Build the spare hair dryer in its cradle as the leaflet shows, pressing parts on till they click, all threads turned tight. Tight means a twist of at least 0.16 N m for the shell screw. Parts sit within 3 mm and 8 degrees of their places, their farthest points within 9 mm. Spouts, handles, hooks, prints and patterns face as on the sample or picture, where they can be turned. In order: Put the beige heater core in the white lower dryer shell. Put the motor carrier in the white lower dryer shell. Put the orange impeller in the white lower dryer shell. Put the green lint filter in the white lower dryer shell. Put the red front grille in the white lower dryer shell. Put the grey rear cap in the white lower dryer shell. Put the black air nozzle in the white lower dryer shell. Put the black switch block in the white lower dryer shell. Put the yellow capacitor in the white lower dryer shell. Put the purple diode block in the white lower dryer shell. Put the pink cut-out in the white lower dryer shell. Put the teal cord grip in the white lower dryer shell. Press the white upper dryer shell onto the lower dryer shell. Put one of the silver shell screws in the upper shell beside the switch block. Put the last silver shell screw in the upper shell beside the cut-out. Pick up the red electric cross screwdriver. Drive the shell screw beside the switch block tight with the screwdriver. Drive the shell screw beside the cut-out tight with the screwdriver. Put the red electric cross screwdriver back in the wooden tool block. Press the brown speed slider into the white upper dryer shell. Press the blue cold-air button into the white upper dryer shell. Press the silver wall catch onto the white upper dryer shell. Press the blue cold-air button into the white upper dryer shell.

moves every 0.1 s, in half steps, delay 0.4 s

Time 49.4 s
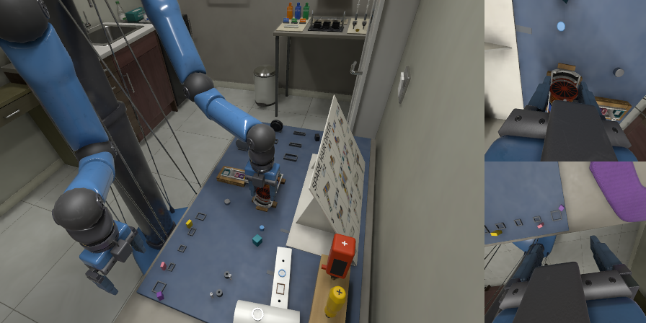C542 R421649324500600500465500406094e389615393 L504668390500600500407500536055e456602454

hold
hold
L500500500500500500510
L500500500500500500507
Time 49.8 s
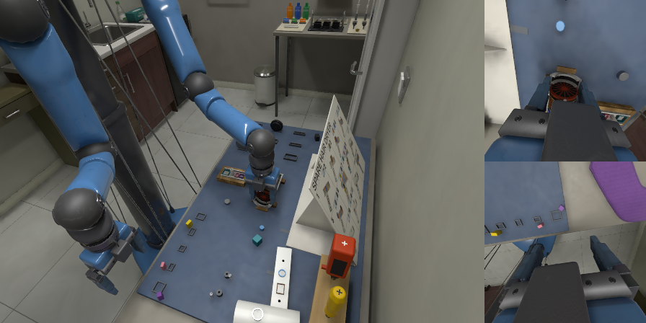C542 R421649324500600500465500406094e389615393 L504672390500600500407500536055e456601453

hold
hold
hold
hold
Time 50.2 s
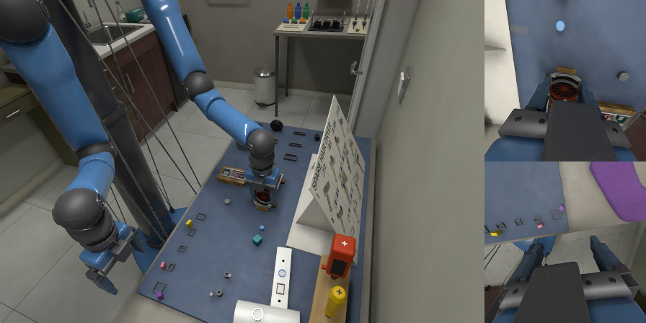C542 R421649324500600500465500406094e389615393 L504672390500600500407500536055e456601453

L500486500
L500464500
L495448520
L488440552
